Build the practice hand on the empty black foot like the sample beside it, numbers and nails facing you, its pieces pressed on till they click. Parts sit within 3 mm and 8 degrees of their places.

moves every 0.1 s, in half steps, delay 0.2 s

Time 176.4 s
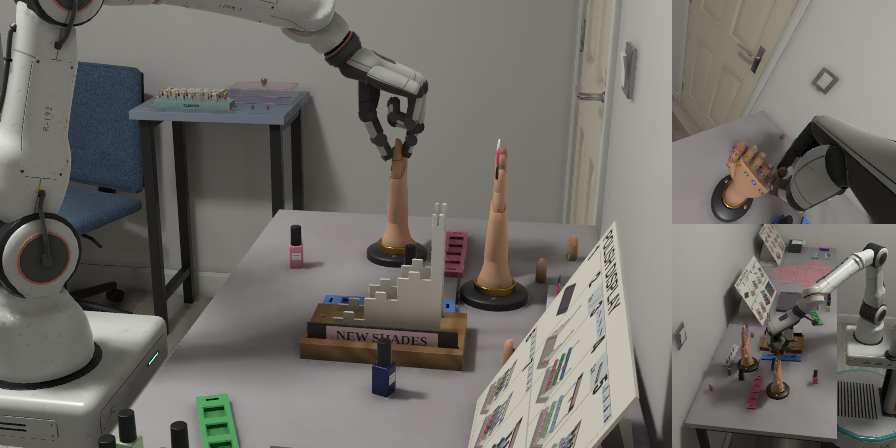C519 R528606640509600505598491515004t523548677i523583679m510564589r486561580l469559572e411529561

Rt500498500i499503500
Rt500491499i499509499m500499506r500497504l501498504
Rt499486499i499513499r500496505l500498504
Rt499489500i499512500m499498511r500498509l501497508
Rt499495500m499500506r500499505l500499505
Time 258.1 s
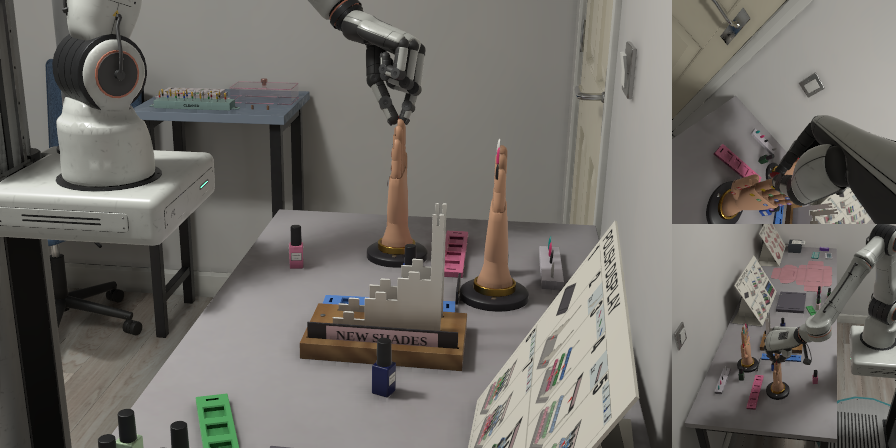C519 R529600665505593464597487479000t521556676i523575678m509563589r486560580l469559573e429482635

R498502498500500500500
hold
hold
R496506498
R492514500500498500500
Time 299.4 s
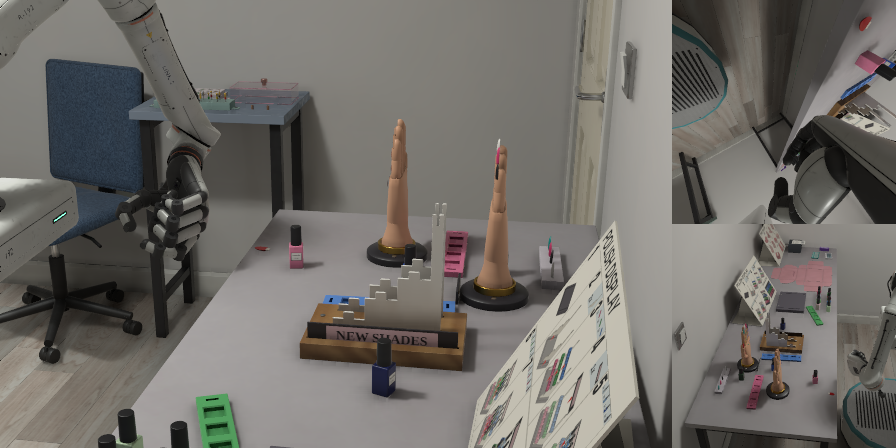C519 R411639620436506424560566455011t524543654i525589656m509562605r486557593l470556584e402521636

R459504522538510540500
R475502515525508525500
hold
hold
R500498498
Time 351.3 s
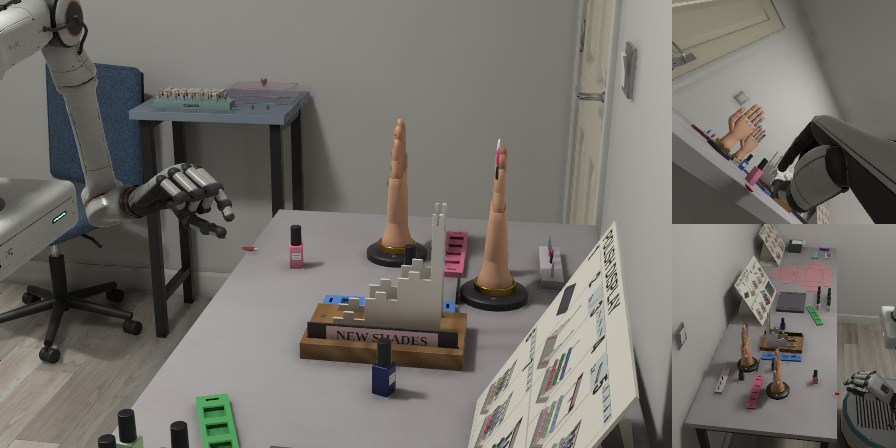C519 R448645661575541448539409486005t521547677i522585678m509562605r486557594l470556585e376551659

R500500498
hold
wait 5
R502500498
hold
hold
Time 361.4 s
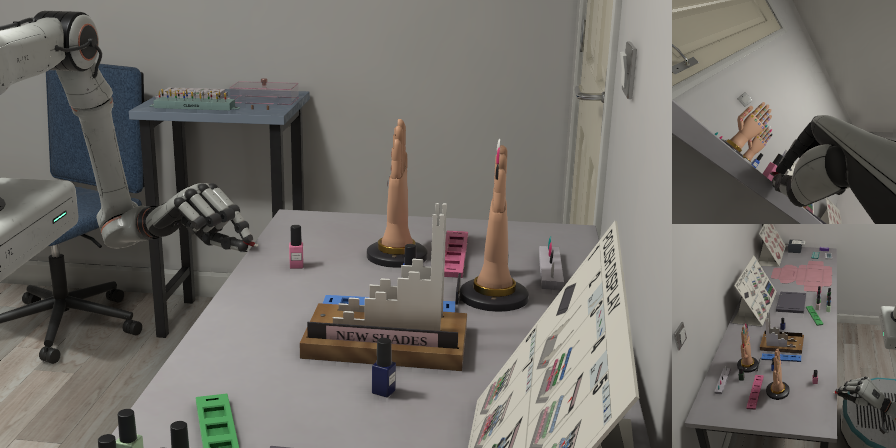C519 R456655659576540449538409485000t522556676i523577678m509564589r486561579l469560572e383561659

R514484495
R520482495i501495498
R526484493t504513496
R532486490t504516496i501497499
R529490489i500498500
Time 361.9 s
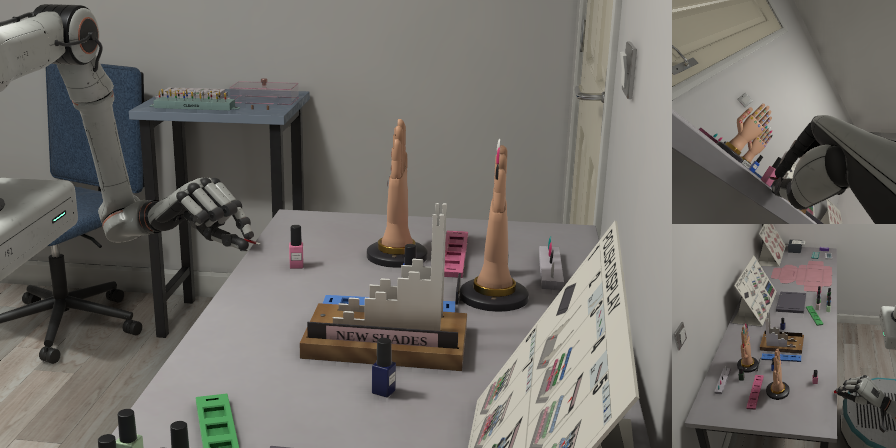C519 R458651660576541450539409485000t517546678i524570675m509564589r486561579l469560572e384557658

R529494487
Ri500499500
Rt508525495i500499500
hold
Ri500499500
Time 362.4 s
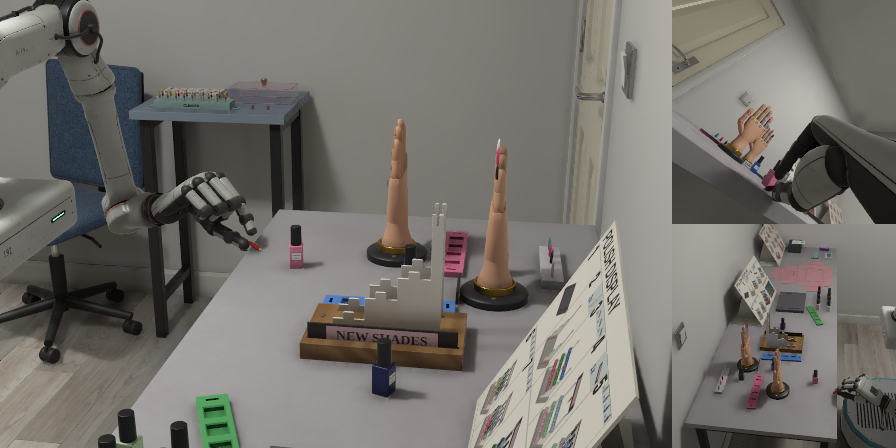C519 R459650660575544450541410484004t514540679i525567675m509564589r486561579l469560572e384554657

Rt509526494
R521504483i500499499
hold
Ri500499500
R502500498500500500500
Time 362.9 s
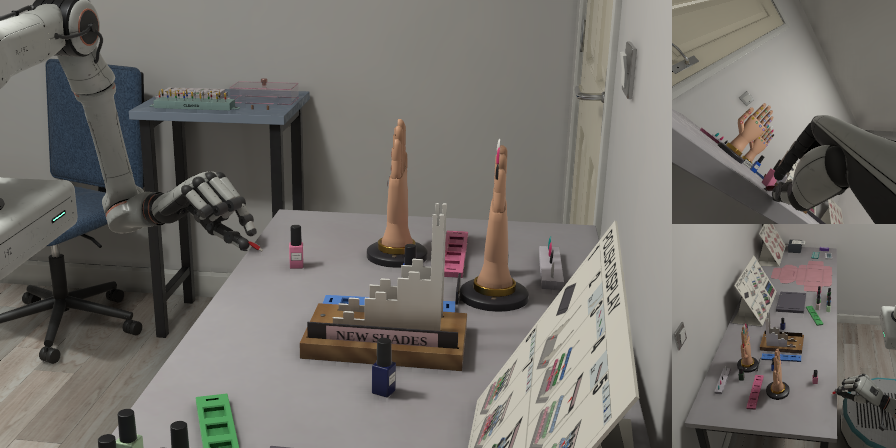C519 R459650660575544450541410483002t514541679i525566674m509564589r486561579l469560572e384554657

hold
hold
Ri501498499l500499500
Rt504511497l499500500
Rt504507498i500502500m500501499r500502498l499501499
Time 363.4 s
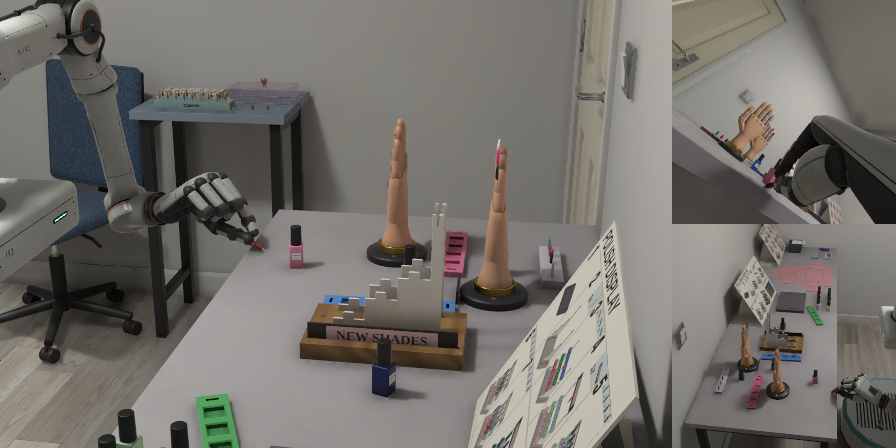C519 R460650660574544450542411483000t518554677i525569676m509564589r486561579l469560572e385554657

Rt503503499i499504501m500500502r500500501l501500501
Rm500499504r500499503l502498503
Ri500503501m500498504r500497503
R496498498498500498500t502499500i500504501m500497505r500497504l501498505
R492500498498498496500t502493500i499510501m500497506r501496505l500499505
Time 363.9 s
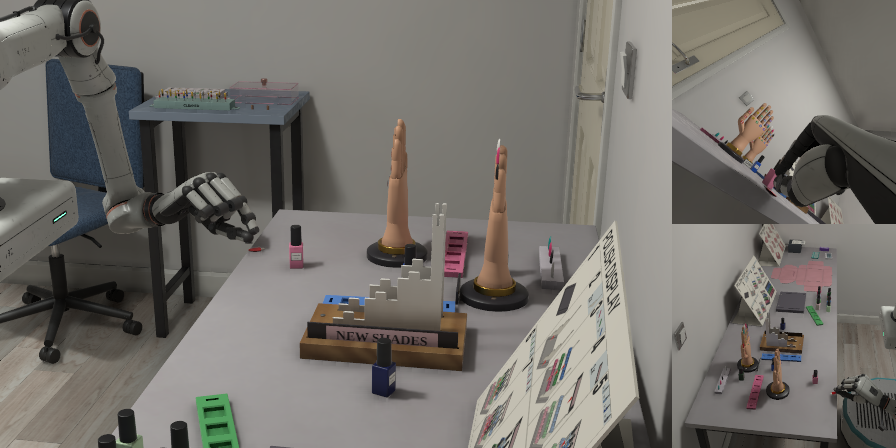C519 R460650660575544450541410483000t519556676i524574677m509563592r486560582l469558574e384555658

R490502500498498496500t501490501i498512501m500500511r500499509l501497506
R492502500r500500507l501497505
R492500500i499505500r499501505l501498504
R490502498t500499500m500500503r499500503
R490504498r499500503l501501502
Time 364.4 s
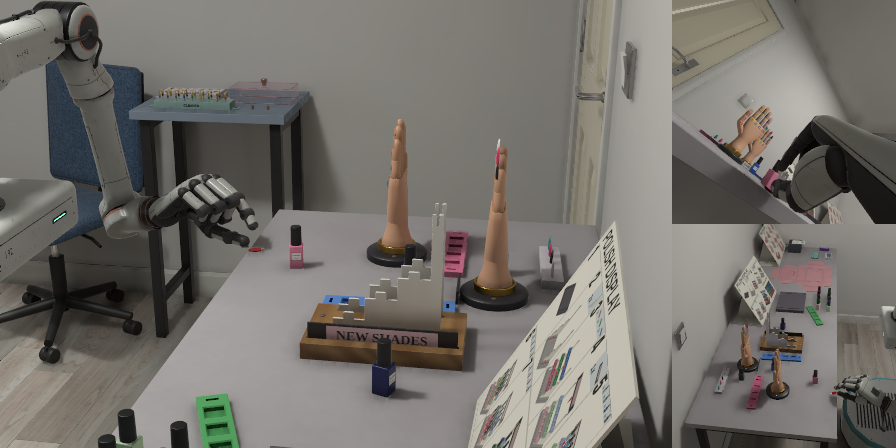C519 R458651661576541450539409485007t521546677i523587679m509562604r486557591l470554582e383556658

R490504500r500500502
R490502500
R490500500
R488498501t500501500
R486496501
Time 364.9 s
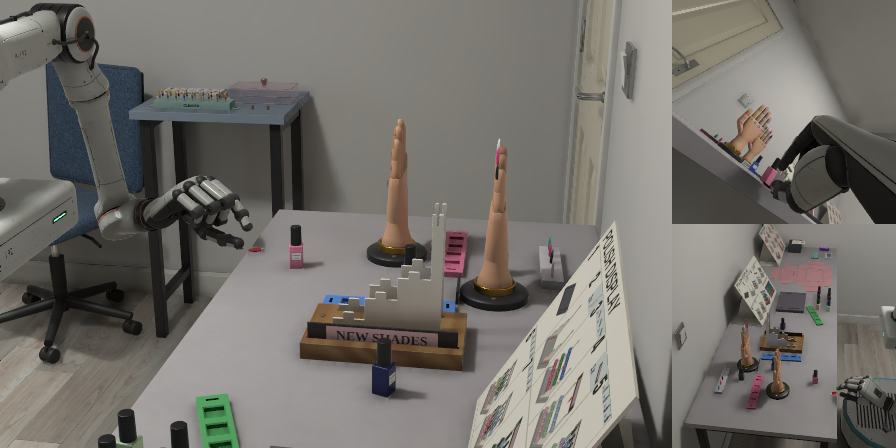C519 R455652661576541450539409485006t521546677i523587678m509561606r486557594l470555584e381557659

R488492501
R490490498
hold
hold
hold
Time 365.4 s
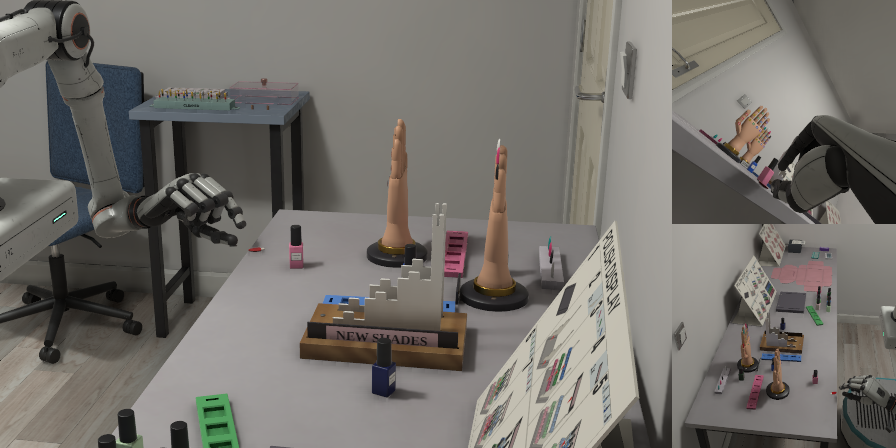C519 R452650661576541450540409485006t521547677i523587678m509561606r486557594l470555584e379556659

R496506494500492500500t500496500i499504500
R491512488500484500500t501490500i499510500
R487516483500478500500t501490500i499510500
R489518482500476500500
R493520480500474500500
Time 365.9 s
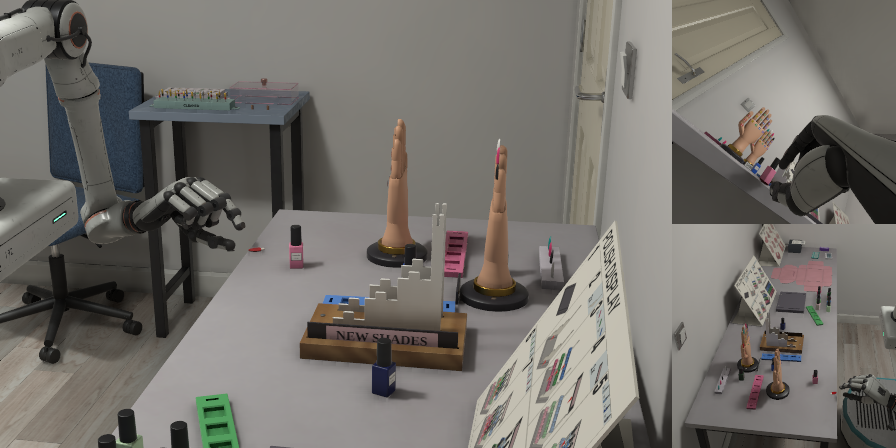C519 R451653659582541460541409490019t522538677i522596678m509562606r486557594l470555584e378555659

R499522478500472500500t500499500
R503520478500474500500
R507518482500478500500
R512514489500486500500
R516510497
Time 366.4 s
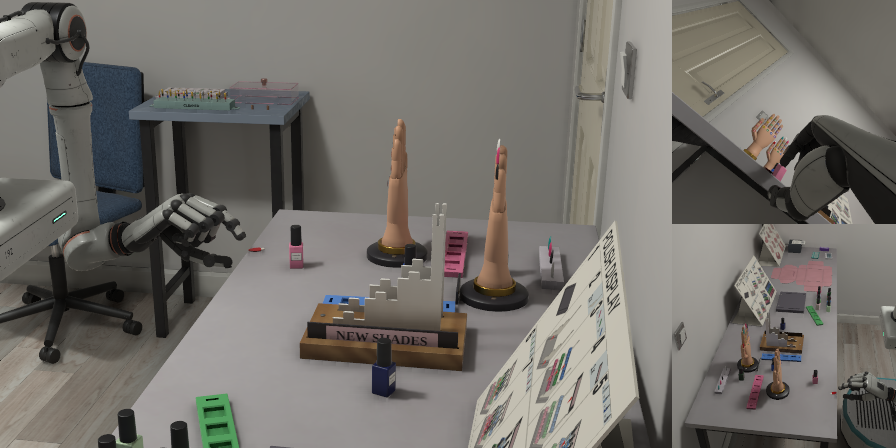C519 R451658656588542478542409500021t522537677i522597678m509562606r486557594l470555584e378558660

R518504501
R518502501
R516502501
R514502499
R508500500
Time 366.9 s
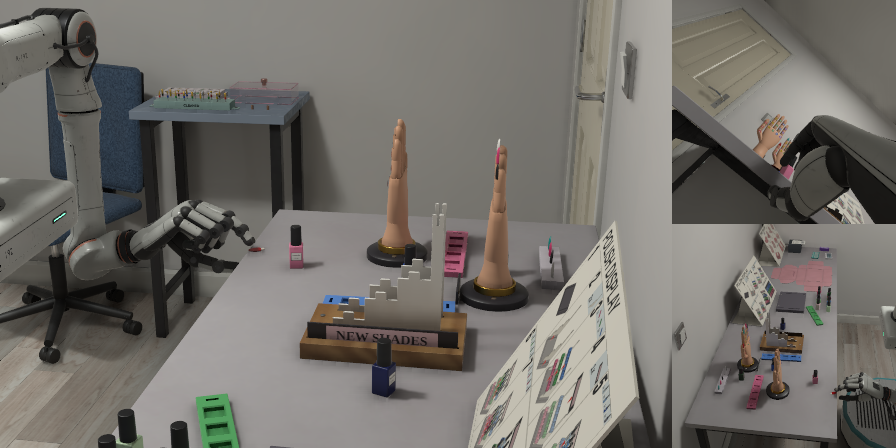C519 R456660656589542480542409501021t522537677i522597678m509562606r486557594l470555584e383560659

hold
hold
hold
R500502500
R500506500
R500508500
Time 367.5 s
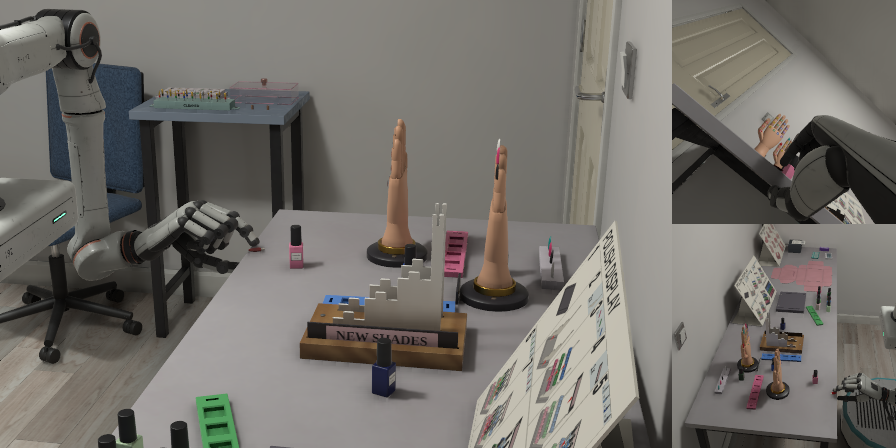C519 R457661657589542480542409501021t522537677i522597678m509562606r486557594l470555584e383560658

R500506498
R500504498
hold
hold
hold
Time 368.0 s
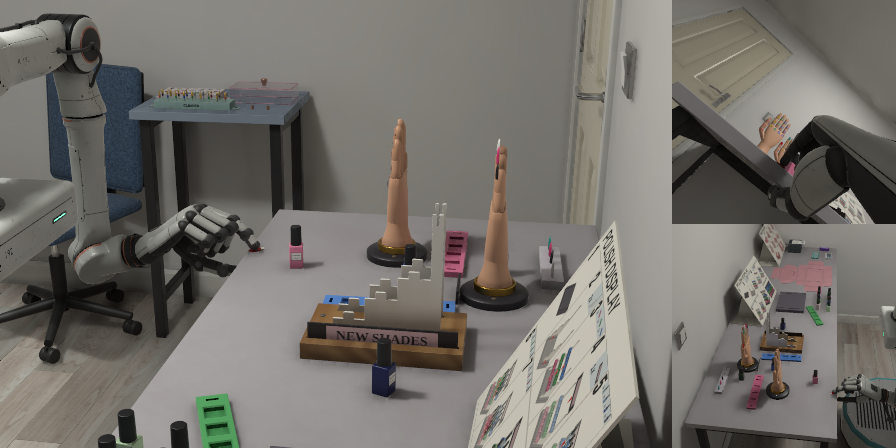C519 R457662657589541480542409501022t522537677i522598678m509562606r486557594l470555584e383562658

Ri500499500
R500500498
hold
Ri500498499
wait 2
R500500500i500497500
R498502500
R496500498
R494500496i500496499
R492500496
R492500496i500495499
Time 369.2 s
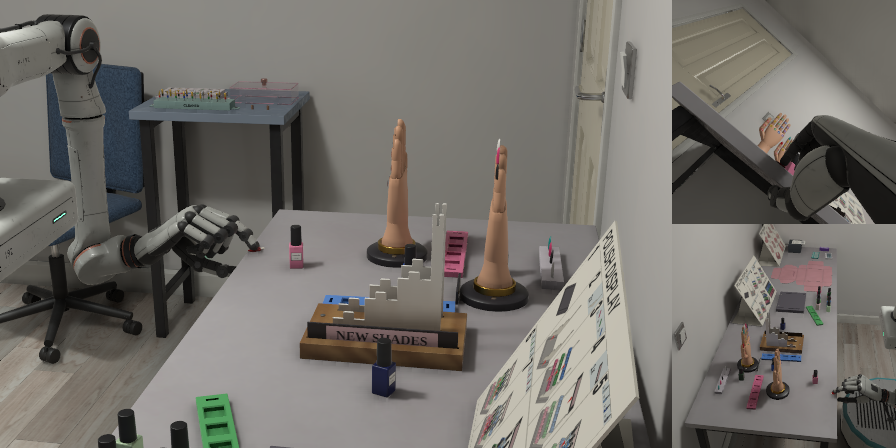C519 R456663657589541480542409501022t522537677i521598678m509561606r486557594l470555584e383562659

R492500496
R494500496
R496500496i500496499
hold
hold
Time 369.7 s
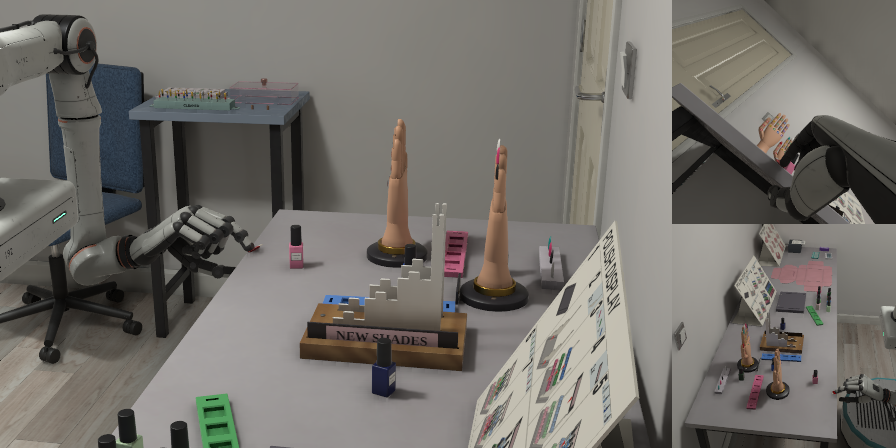C519 R454663656589541480542409501021t522537677i521596678m509561605r486557594l470555584e381562659

Ri500497500
hold
R500498500
hold
R502496498
R504496498i500498500
R502494500
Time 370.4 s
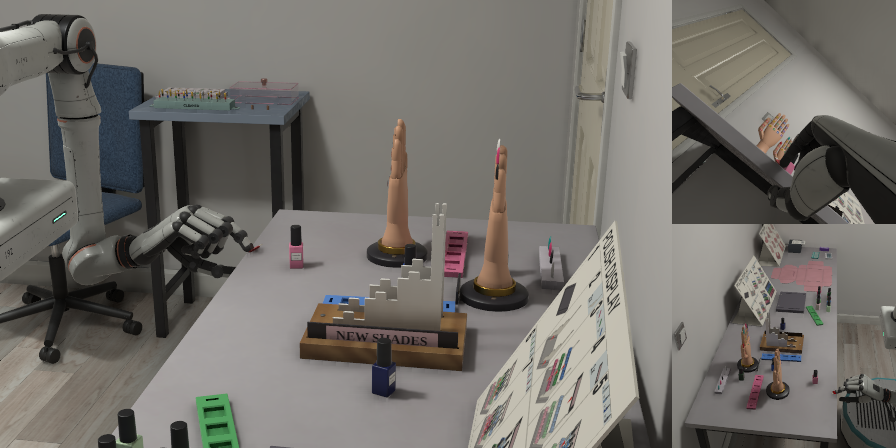C519 R454662657589541480542409501020t522537677i521595678m509561605r486557594l470555584e381562659

R502494500
R500492498i500502500
R500492498i500504500
R496488498
R492486496
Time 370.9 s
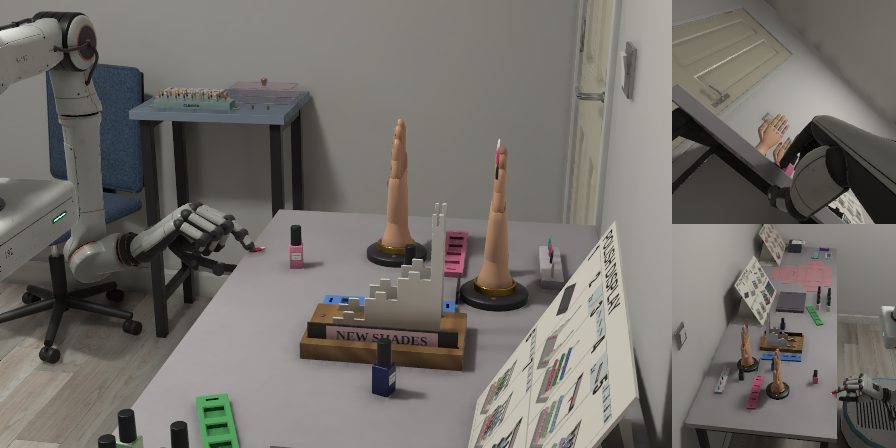C519 R455661657589542480543409501020t522537677i522594678m509561606r486557594l470555584e382560659

R484484495
R478482495
R476480495
R476482493
R480486497
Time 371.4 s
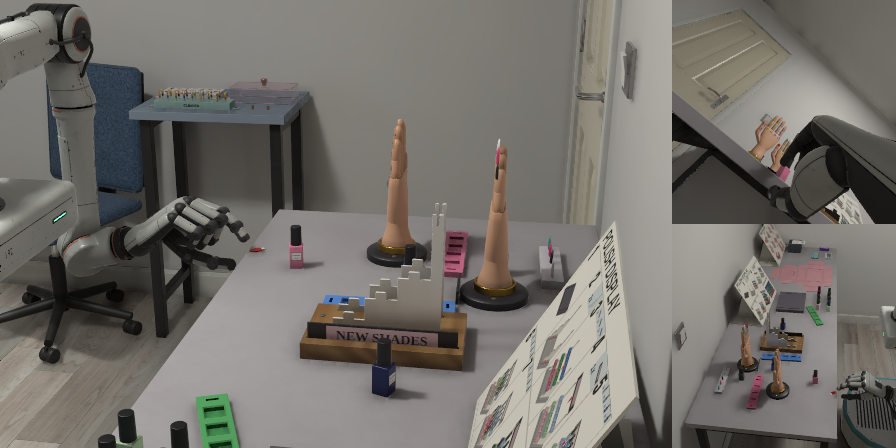C519 R451657656589542480543410501021t522537677i522597678m509562606r486557594l470555584e378556659

R488490497
hold
R498498498
hold
hold
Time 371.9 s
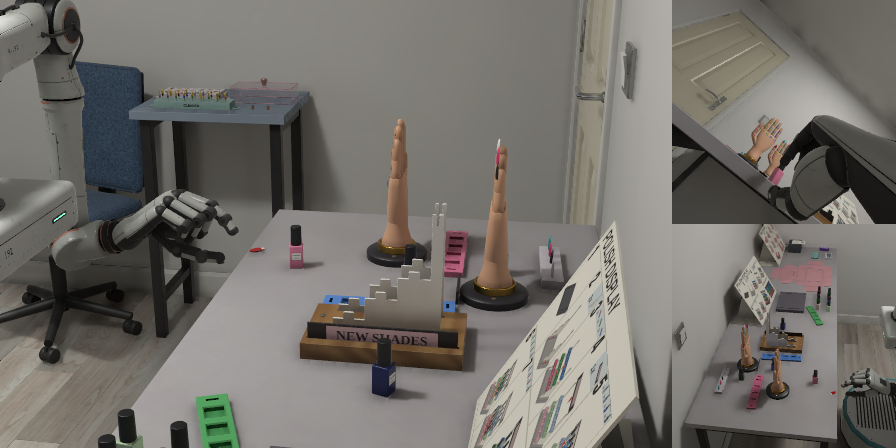C519 R447654655589542480542409501021t522537677i522597678m509562606r486557594l470555584e375554660

R500472498
R500442498
R500418498
R500412498
R500418498
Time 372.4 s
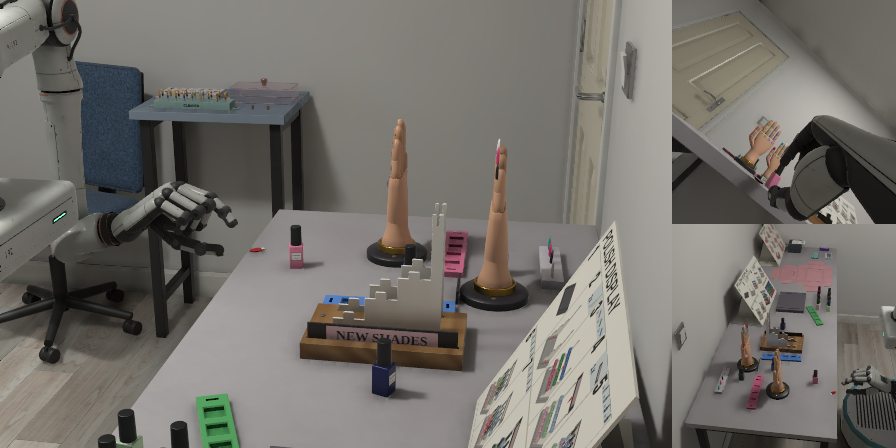C519 R447644655589542480543410501021t522537677i522597678m509562606r486557594l470555584e375543658

R500432496
R500462498
R500486498
hold
hold
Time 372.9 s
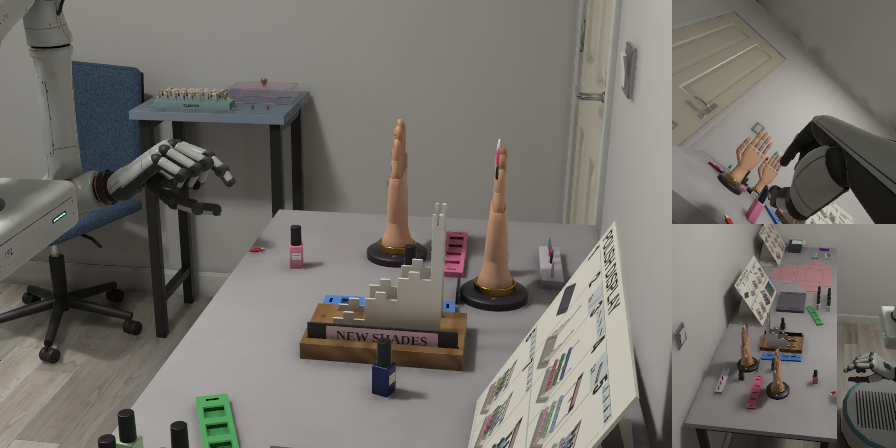C519 R447630655589542480543410501022t522537677i522597678m509562606r486557594l470555584e373529653

Ri500501500
Rt500495501i499508502
Rt499479503i498525503
Rt499461501i499536501
Rt501459499i501541496
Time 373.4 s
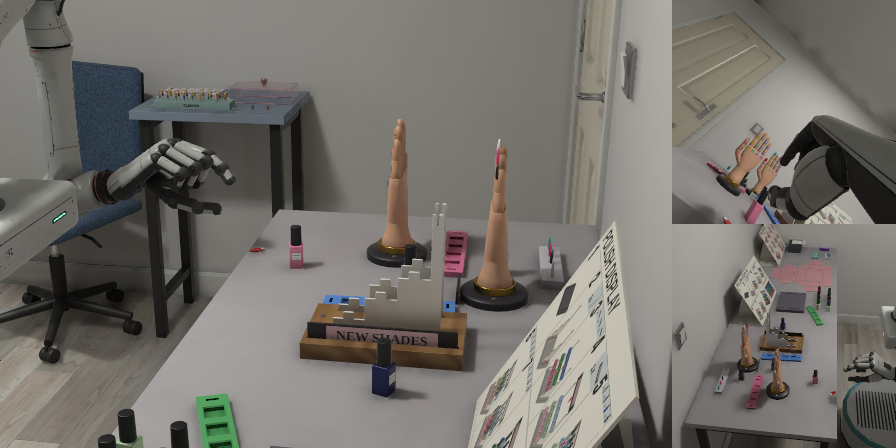C519 R447630655589541480542409501027t521534677i521603679m509562606r486557594l470555584e374530653

Rt501468496i502528495
Ri501514496
hold
Ri500501500
hold
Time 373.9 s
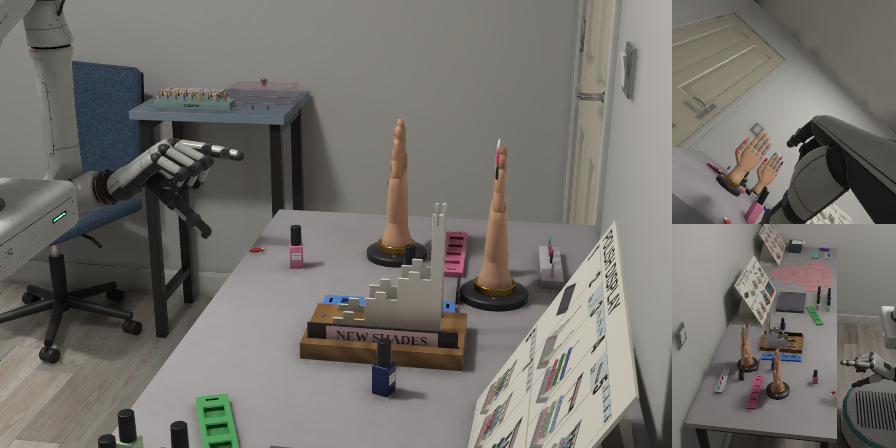C519 R447630655589541480542409501099t522485676i522649676m509562606r486557594l470555584e374530653

Ri500499501
Rt500504501i500499500
R514498505502510500500t500510502i500494502
R535498514502524500500t500515501i500489502
R557500523498538502500t500513500i500484501
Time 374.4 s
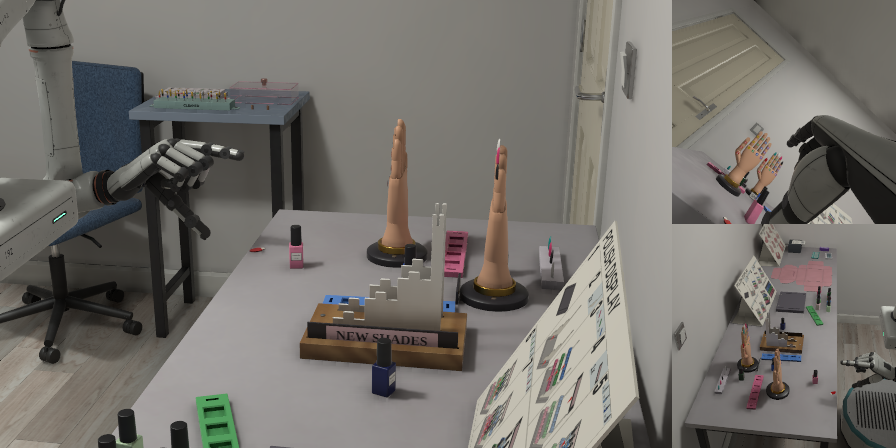C519 R447630655589541480542409500097t522487676i522648676m509562606r486557594l470555584e374530653

R571502525496550502500t500510499i500487500
R556504499488548511500t500510500i500490500
R526510459477540525500t500513500i500489500
R503508432470534537500t499514500i499488500
R491506428468532542500t500511500i500489500
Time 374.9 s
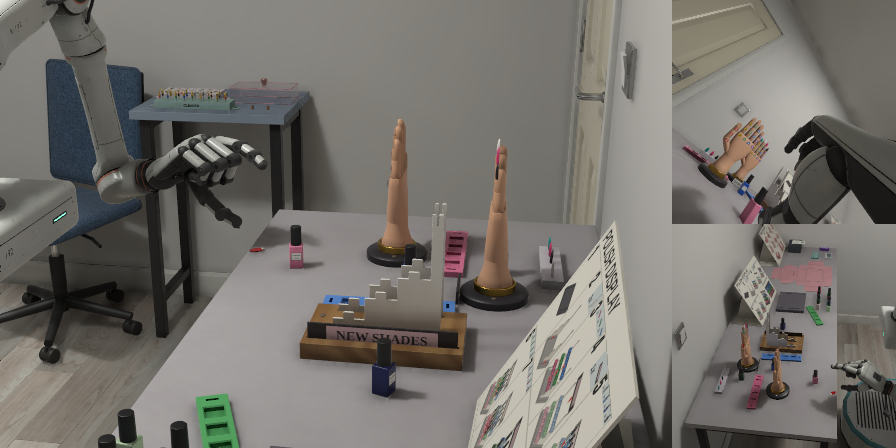C519 R461631656572543445545411489067t522507677i522628678m509562606r486557594l470555584e385536653

R487504433470530543500t500509496i500488493
R483506437472530545500t500509489i500488487
R477506437476530547500t501510483i502488480
R473504443478528549500t500506487i502490485
R471504447480526551500t501503490i502490492
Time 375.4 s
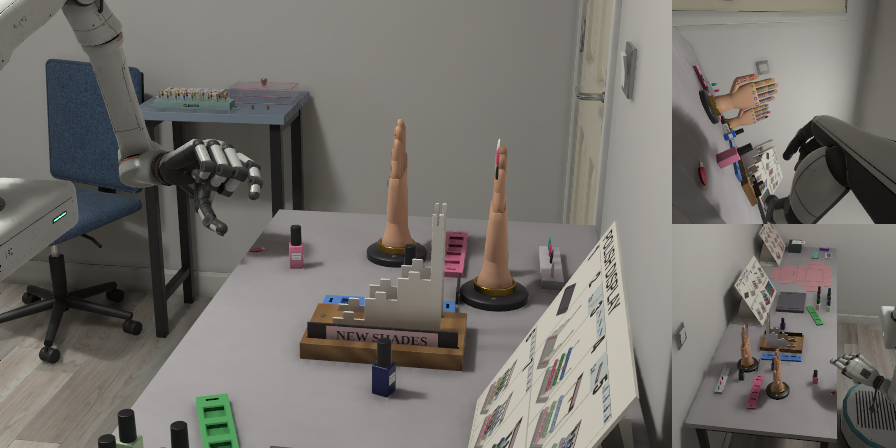C519 R455634635528543414577436494034t522527666i522604664m509562606r486557594l470555584e390530648

R470506449483526553500t501507494i501490498
R466508454485524555500t502512496i501495500
R464508460489522555500i500495500
R462506466493520554500
R460508468495520556500i500498500
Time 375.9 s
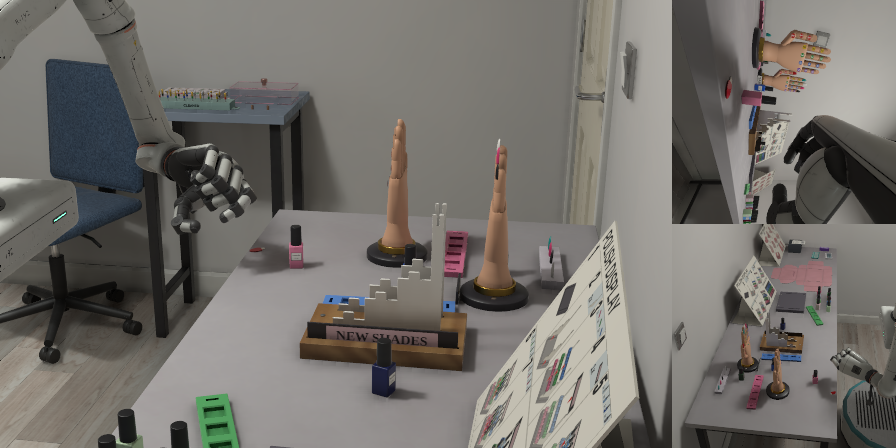C519 R445635622492532406595474483017t524538655i524593656m509561606r486557594l470555584e395526643

R461508474499518558500
R463508478501516560500t500497500i500499500
R463508482505514560500t500501498i501495498m500500498r500500498l500501499
R463508486509514558500t500502500i500499500m499500500r500500499l500500501
R466506492513512557500i500501500r500500501l500500501
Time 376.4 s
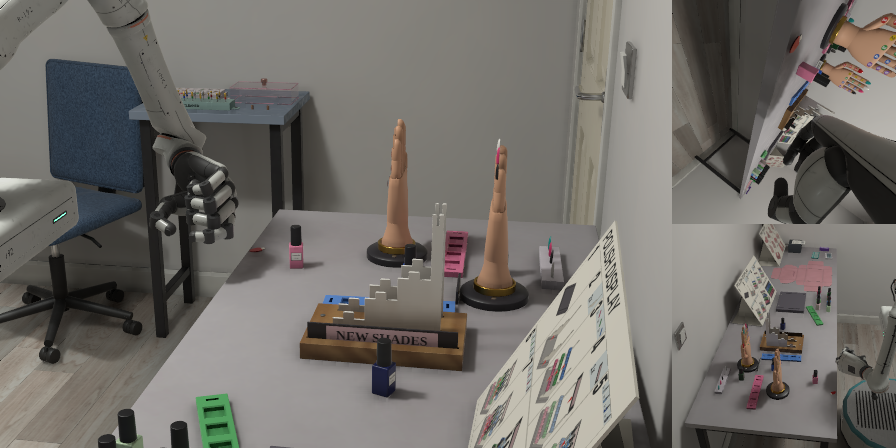C519 R433637615463515408591525467014t524541655i525590657m509561605r486557594l470555584e400524639

R468506496517510557500r500500501
R470508499521508555500
R472508501525508555500
R480504503520506539500
R492500500511504518500
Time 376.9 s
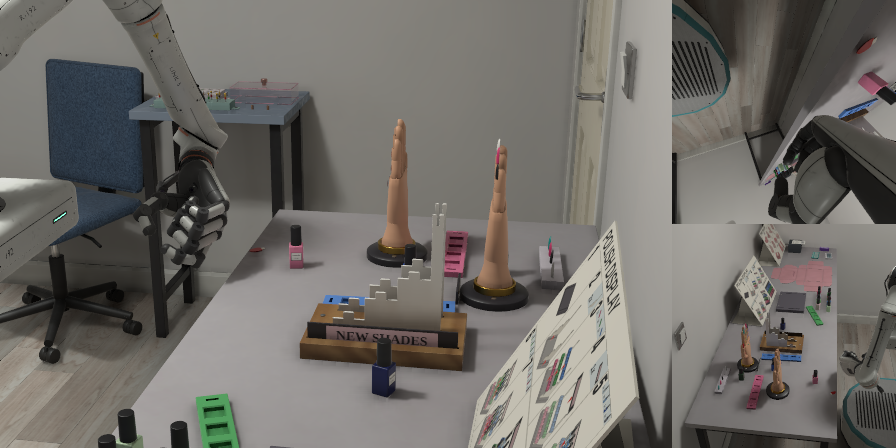C519 R422639614450501414556576468011t524544655i525590656m508561605r486557594l470555585e405522634

hold
hold
R490500504513500519500
R482504511528500541500
R483506515536500548500
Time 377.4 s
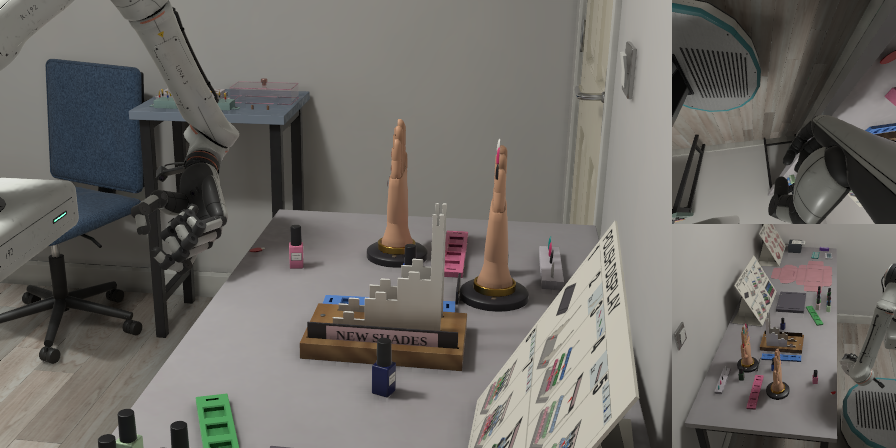C519 R421639615448500415548583471011t524544655i525590656m508561605r486557594l470555585e407521632

R487504517540498548500
R491502520542498544500
R495502522546496540500
R499502526550496536500
R503500528552494532500
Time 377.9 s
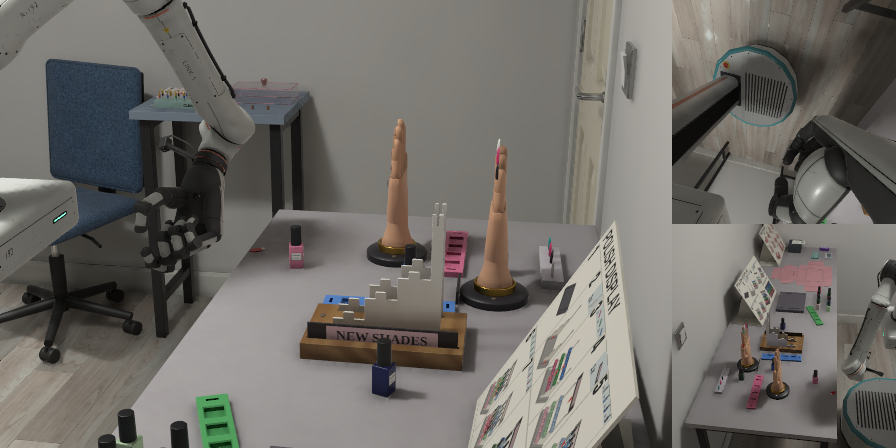C519 R418641621450509414503600509011t524544655i525590656m508561605r486557594l470555585e411518626

R510498532553492527500
R516498533557492523500
R522500535559492517500
R526498539559490513500
R534498542560488507500
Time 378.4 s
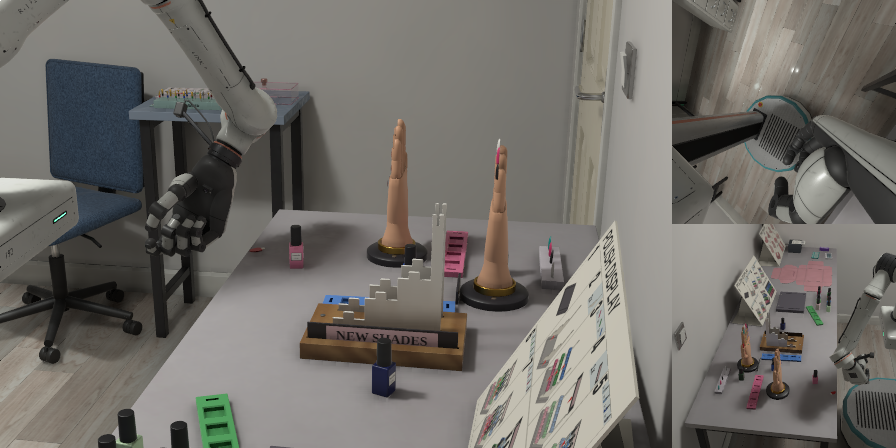C519 R420643629451535420478584550011t524544655i525590656m508561605r486557594l470555585e413514619

R540500542560488501500
R550498544560488495500
R558500541558488491500
R566500543557488485500
R574502542557488479500
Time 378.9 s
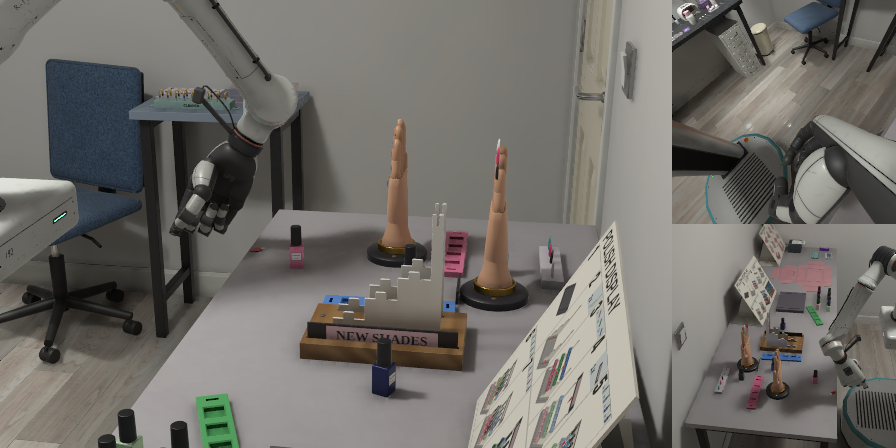C519 R432645643459572444466545583011t524544655i525590656m508561605r486557594l470555585e416511611

R580502538553488473500
R586506532549490470500
R585510528545492468500
R581512520536492466500
R567514513527494471500
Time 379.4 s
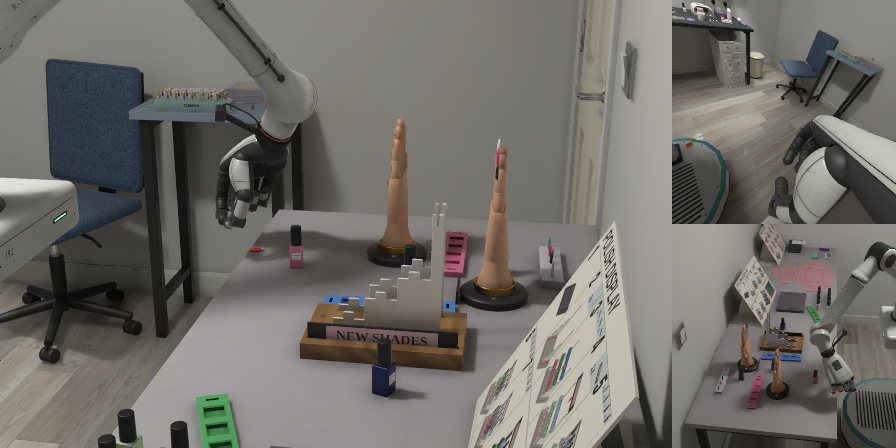C519 R457649657484598486461507592011t524544655i525590656m508561605r486557594l470555585e420511604

R548514508519496479500
R524512503509498488500
R506506500504500494500
hold
hold
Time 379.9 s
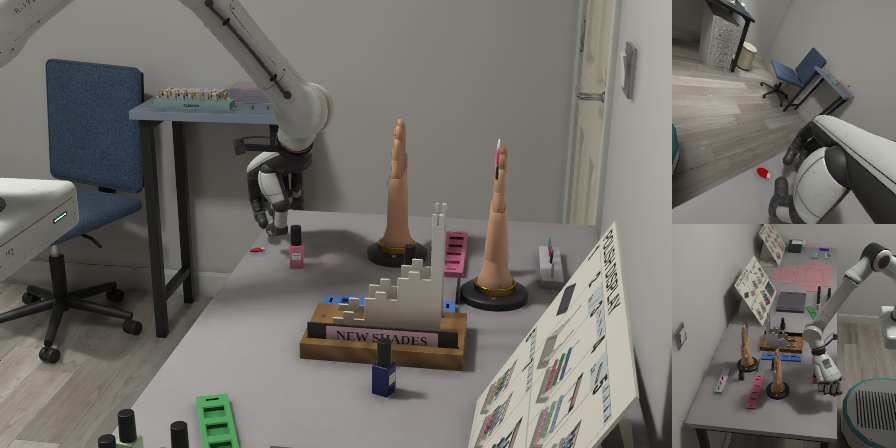C519 R469652660500600499459501591011t524544655i525590656m508561605r486557594l470555585e422513602

hold
hold
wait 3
R488506495500494500500
R480516491500488500500
R475520489500488500500
